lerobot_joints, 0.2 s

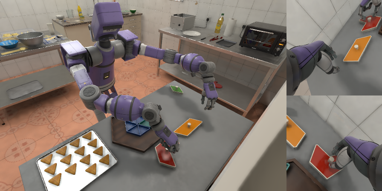R joints 104 16 -79 55 60 -56 27, 708 -59 935, 0 0 -100, 97 26 0, 34, tips 15 22 125, 23 71 125, 6 71 125, -10 40 66. L joints 104 39 -63 52 84 -65 -22, 687 288 998, -1 0 -100, -87 49 0, 34, tips 15 -22 124, 24 -71 126, 7 -71 125, -10 -40 66. Torso joints 434. Base. Camera 949 -449 1602, -58 53 -62, 66 75 2
{"right_j1.pos": 103.7, "right_j2.pos": 16.4, "right_j3.pos": -78.8, "right_j4.pos": 54.8, "right_j5.pos": 60.1, "right_j6.pos": -56.0, "right_j7.pos": 27.3, "right_grip.pos": 35, "right_thumb_x.pos": 14.7, "right_thumb_y.pos": 22.4, "right_thumb_z.pos": 124.6, "right_index_x.pos": 23.3, "right_index_y.pos": 71.2, "right_index_z.pos": 125.3, "right_middle_x.pos": 6.0, "right_middle_y.pos": 71.0, "right_middle_z.pos": 124.9, "right_ring_x.pos": -10.2, "right_ring_y.pos": 40.3, "right_ring_z.pos": 65.6, "left_j1.pos": 103.7, "left_j2.pos": 39.5, "left_j3.pos": -63.3, "left_j4.pos": 52.3, "left_j5.pos": 84.4, "left_j6.pos": -64.7, "left_j7.pos": -22.3, "left_grip.pos": 35, "left_thumb_x.pos": 14.9, "left_thumb_y.pos": -22.4, "left_thumb_z.pos": 124.4, "left_index_x.pos": 24.0, "left_index_y.pos": -71.1, "left_index_z.pos": 125.6, "left_middle_x.pos": 6.6, "left_middle_y.pos": -71.1, "left_middle_z.pos": 125.3, "left_ring_x.pos": -10.1, "left_ring_y.pos": -40.1, "left_ring_z.pos": 65.7, "t1.pos": 433.9, "forward.pos": 0.0, "left.pos": 0.0, "turn_left.pos": 0.0}

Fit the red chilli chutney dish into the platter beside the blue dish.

{"right_j1.pos": 102.6, "right_j2.pos": 16.1, "right_j3.pos": -78.9, "right_j4.pos": 54.3, "right_j5.pos": 59.4, "right_j6.pos": -54.9, "right_j7.pos": 27.4, "right_grip.pos": 35, "right_thumb_x.pos": 14.8, "right_thumb_y.pos": 21.7, "right_thumb_z.pos": 124.5, "right_index_x.pos": 23.3, "right_index_y.pos": 71.3, "right_index_z.pos": 125.3, "right_middle_x.pos": 6.0, "right_middle_y.pos": 71.1, "right_middle_z.pos": 124.8, "right_ring_x.pos": -10.2, "right_ring_y.pos": 40.3, "right_ring_z.pos": 65.7, "left_j1.pos": 103.7, "left_j2.pos": 39.5, "left_j3.pos": -63.3, "left_j4.pos": 52.4, "left_j5.pos": 84.4, "left_j6.pos": -64.7, "left_j7.pos": -22.3, "left_grip.pos": 35, "left_thumb_x.pos": 14.9, "left_thumb_y.pos": -21.9, "left_thumb_z.pos": 124.4, "left_index_x.pos": 24.0, "left_index_y.pos": -71.0, "left_index_z.pos": 125.6, "left_middle_x.pos": 6.6, "left_middle_y.pos": -71.0, "left_middle_z.pos": 125.3, "left_ring_x.pos": -10.1, "left_ring_y.pos": -40.2, "left_ring_z.pos": 65.6, "t1.pos": 433.9, "forward.pos": -0.1, "left.pos": 0.0, "turn_left.pos": 0.0}
